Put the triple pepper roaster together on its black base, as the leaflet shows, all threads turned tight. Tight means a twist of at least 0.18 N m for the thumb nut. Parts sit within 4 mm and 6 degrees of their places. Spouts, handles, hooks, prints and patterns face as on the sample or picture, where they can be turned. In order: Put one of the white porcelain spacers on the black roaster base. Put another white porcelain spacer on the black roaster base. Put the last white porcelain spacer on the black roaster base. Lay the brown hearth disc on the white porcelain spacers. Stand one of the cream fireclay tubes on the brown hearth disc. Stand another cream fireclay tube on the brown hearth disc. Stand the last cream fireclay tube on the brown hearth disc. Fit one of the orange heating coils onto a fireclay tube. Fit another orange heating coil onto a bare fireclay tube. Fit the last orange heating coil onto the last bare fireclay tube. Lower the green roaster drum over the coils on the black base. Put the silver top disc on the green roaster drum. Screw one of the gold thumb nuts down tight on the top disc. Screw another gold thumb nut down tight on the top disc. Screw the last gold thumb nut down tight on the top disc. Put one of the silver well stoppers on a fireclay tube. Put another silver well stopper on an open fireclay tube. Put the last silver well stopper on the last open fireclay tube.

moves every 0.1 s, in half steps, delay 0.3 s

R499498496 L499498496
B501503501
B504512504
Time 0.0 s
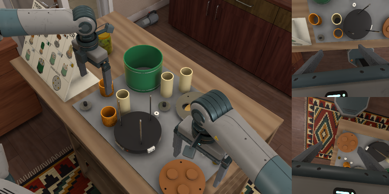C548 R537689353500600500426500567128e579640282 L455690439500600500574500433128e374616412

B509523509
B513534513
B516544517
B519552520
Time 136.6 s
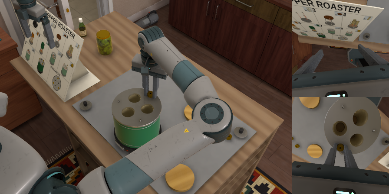C548 R505710442500600500412500547024e545653368 L389690501500600500585500447128e314616460

R498498498500644500500
R498498498500646500500e487470498
R498498500500648500500
R498498500500648498500
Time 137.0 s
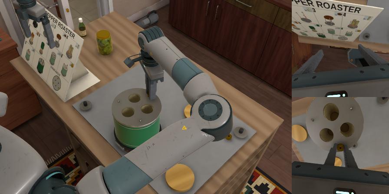C548 R505710442500600500476500597024e544648366 L389690501500600500585500447128e314616460

R498498500500648498500e484466499
R498498500500648500500
R498498500500650500500
R498498500500650500500e480462500
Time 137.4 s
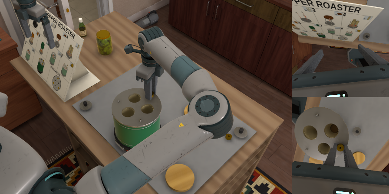C548 R505710442500600500560500580024e542643365 L389690501500600500585500447128e314616460

R500498502500650500500
R500498502500648500500
R500498502500648500500e474460503
R500498502500648500500
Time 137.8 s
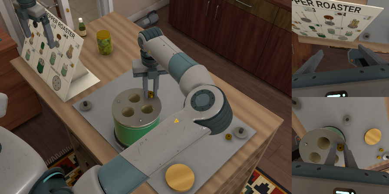C548 R505710442500600500600500504024e539637364 L389690501500600500585500447128e314616460

R500498502500650500500
R500498502500650500500
R502498502500650500500e464454505
R502498500500648500500
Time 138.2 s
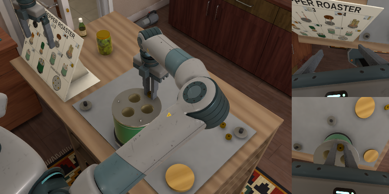C548 R505710442500600500567500425024e535629364 L389690501500600500585500447128e314616460

R502498500500648500500
R502498500500644500500
R502498500500626500500
R502498500500602498500
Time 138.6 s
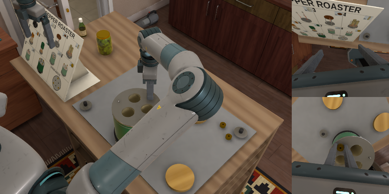C548 R505710442500600500495500400024e530622363 L389690501500600500585500447128e314616460

R502498500500564498500
hold
hold
hold
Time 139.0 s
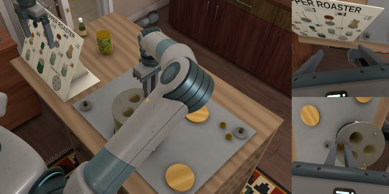C548 R505710442500600500423500436024e523615364 L389690501500600500585500447128e314616460

hold
R502498498500500500515
hold
hold
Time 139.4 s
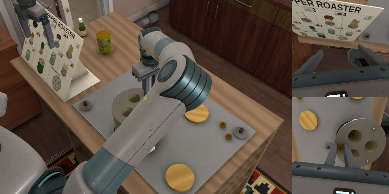C548 R505710442500600500418500443024e522613364 L389690501500600500585500447128e314616460

hold
R499498496500494498500
R499498496500474498500
R500498498500446500500
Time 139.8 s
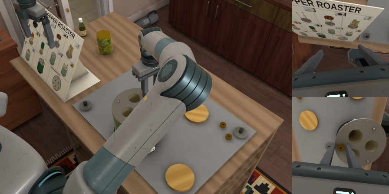C548 R505710443500600500418500443039e522613364 L389690501500600500585500447128e314616460

R500500498500410500500e547552501
R502500498500384500500
R503500495500366500500
R501498496500360500500
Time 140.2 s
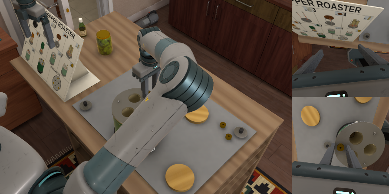C548 R505710443500600500431500428039e523614364 L389690501500600500585500447128e314616460

R500498498500360500500
R500498498500360500500
R500498498500360500500e526544507
R500498498500358500500
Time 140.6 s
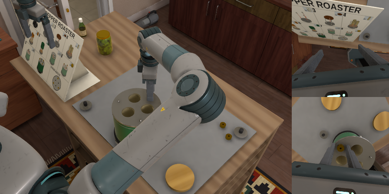C548 R505710442500600500502500400039e531624363 L389690501500600500585500447128e314616460

R500498498500358500500
R500500498498358500500e518538509
R499500496498358500500
R501498496498358500500
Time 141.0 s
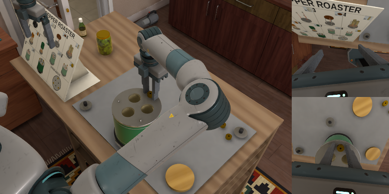C548 R505710443500600500576500435039e536631364 L389690501500600500585500447128e314616460

R500498498500358502500e516536507
R500500498500358502500
R500498498500360500500
R499500496500360500500
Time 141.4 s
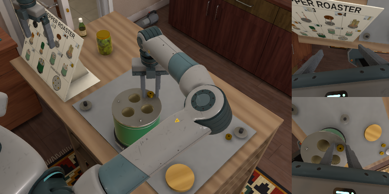C548 R505710442500600500599500514039e540638365 L389690501500600500585500447128e314616460

R500498498500364500500e506524509
R500498498500366500500e503514506
R500498498500366500500
R499498496500362500500
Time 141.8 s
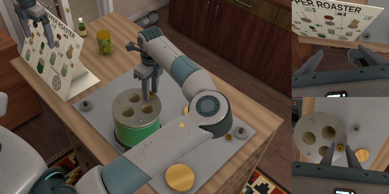C548 R505710443500600500564500577039e542644366 L389690501500600500585500447128e314616460

R499500496500360500500e506528509
R501500496498360500500
R500500498500360500500
R500498498500358500500e504526511
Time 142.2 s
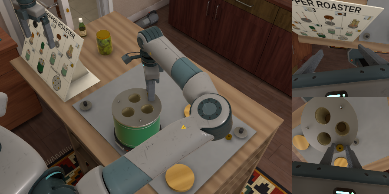C548 R505710443500600500478500598039e543647366 L389690501500600500585500447128e314616460

R500498498500358500500
R500498498500360500500
R500498498500376500500
R500498498500398500500e502518508
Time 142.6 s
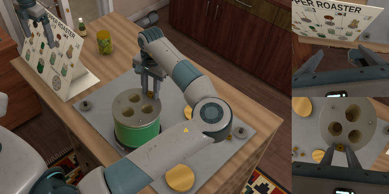C548 R505710443500600500413500549039e545652367 L389690501500600500585500447128e314616460

R499500496500432498500
hold
hold
R500498498500498500500
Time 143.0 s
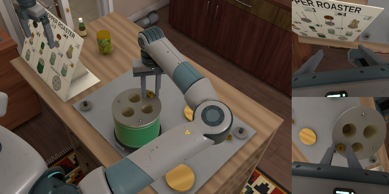C548 R505710443500600500402500481039e545656369 L389690501500600500585500447128e314616460

hold
hold
R500498498500500500481
hold
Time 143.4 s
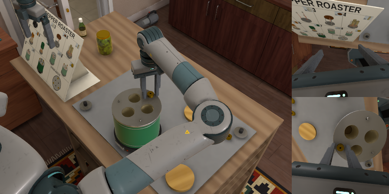C548 R505710443500600500404500471039e545656369 L389690501500600500585500447128e314616460

hold
hold
R501498496500510500500
R501498496500534500500
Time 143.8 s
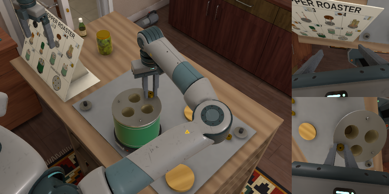C548 R505710443500600500404500471026e545656369 L389690501500600500585500447128e314616460

R501498496500564500500
R501498496500598500500e495482497
R501498496502622500500
R499498496502636500500
R499498496502640500500e495476495
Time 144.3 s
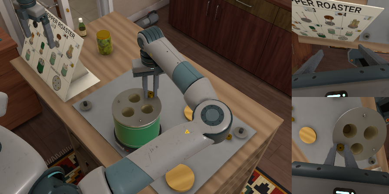C548 R505710443500600500402500482026e545656369 L389690501500600500585500447128e314616460

R499498496500642500500
R499498496500642500500
R499498496500642500500e491472496
R499498496500642498500
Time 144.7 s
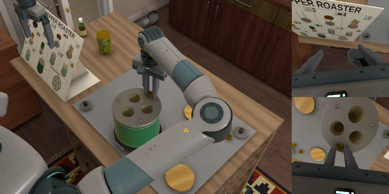C548 R505710443500600500420500560026e544652367 L389690501500600500585500447128e314616460

R498498498500642498500
R498498498500642498500
R498498498500640498500e487470498
R498498498500640498500
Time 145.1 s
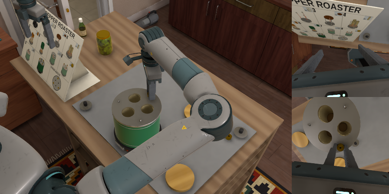C548 R505710442500600500492500600026e543647366 L389690501500600500585500447128e314616460

R498498500500642498500
R500498500500642498500e484466499
R500498500502642500500
R500498502502642498500e480462500
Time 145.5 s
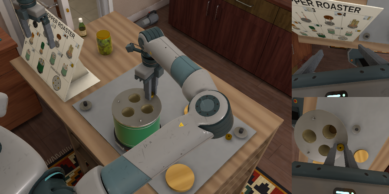C548 R505710442500600500561500579026e542642365 L389690501500600500585500447128e314616460

R500498502500642498500
R502498502500642498500e476460501
R502498502500642498500
R502498502500642498500
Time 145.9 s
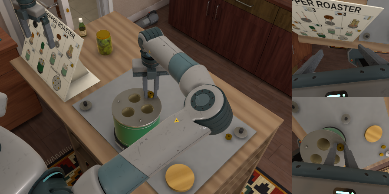C548 R505710442500600500600500496026e539636364 L389690501500600500585500447128e314616460

R504498501500642498500e470458504
R504498501500642498500
R504498499500642498500
R504498499500642498500e460454506
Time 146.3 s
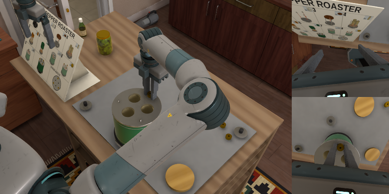C548 R505710442499600500564500423026e535629363 L389690501500600500585500447128e314616460

R504498499500642498500
R506498497500634498500
R506498497500614498500
R506498497498586498500
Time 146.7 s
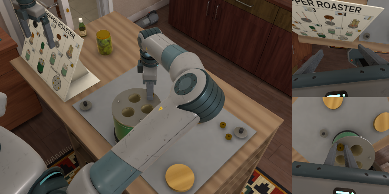C548 R505710442499600501484500401026e530622363 L389690501500600500585500447128e314616460

R504498497498550498500
hold
hold
hold
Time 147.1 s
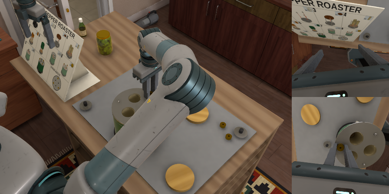C548 R505710443500600501424500435026e524615363 L389690501500600500585500447128e314616460

hold
R503498495500500500513
hold
hold
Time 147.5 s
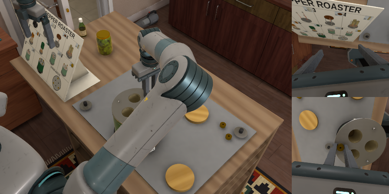C548 R505710443500600500418500443026e523614364 L389690501500600500585500447128e314616460

hold
R500498498500488500500
R500498498500464500500
R502498498500432500500
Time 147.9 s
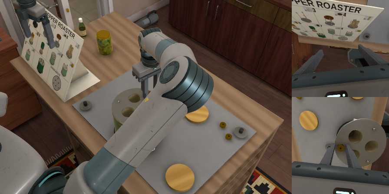C548 R505710442500600501418500443039e523614363 L389690501500600500585500447128e314616460

R501500496500398500500e529536505
R502498498500372500500
R499498496500360500500
R500498498500356500500
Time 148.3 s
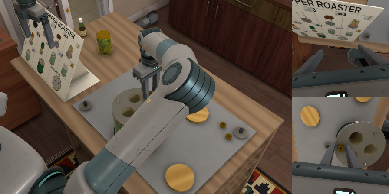C548 R505710442500600500430500429039e525616363 L389690501500600500585500447128e314616460

R501500496500354500500
R502500498500354500500e530546506
R500500498500352500500
R500498498500352500500
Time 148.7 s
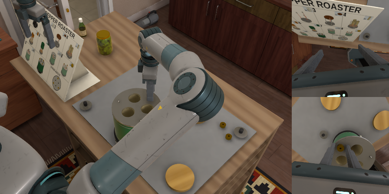C548 R505710442500600500501500400039e531623363 L389690501500600500585500447128e314616460

R499498496500354500500
R499498496500362500500e520538506
R499500496500382500500
R500498498500412500500
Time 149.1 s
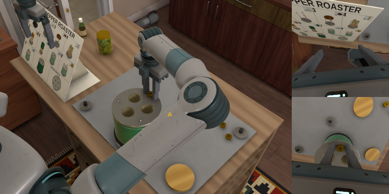C548 R505710443500600500578500437039e536631364 L389690501500600500585500447128e314616460

R500500498500448500500
R500498498
hold
hold
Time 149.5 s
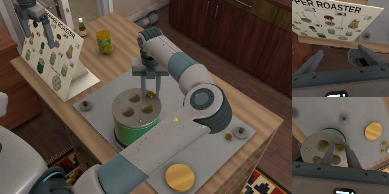C548 R505710442500600500600500505039e539637364 L389690501500600500585500447128e314616460

hold
R500498498500500500482
hold
hold
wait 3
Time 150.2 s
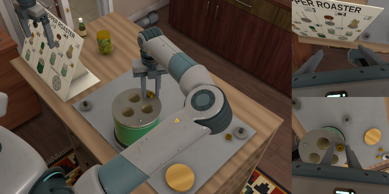C548 R505710442500600500599500515039e540637365 L389690501500600500585500447128e314616460

R502498498500510500500
R500498498500530500500
R500498498500552500500
R500498498500564500500e490482500
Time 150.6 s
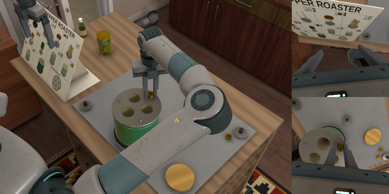C548 R505710442500600500599500515024e540637365 L389690501500600500585500447128e314616460

R500498498500560500500
R500498498502540500500
hold
hold
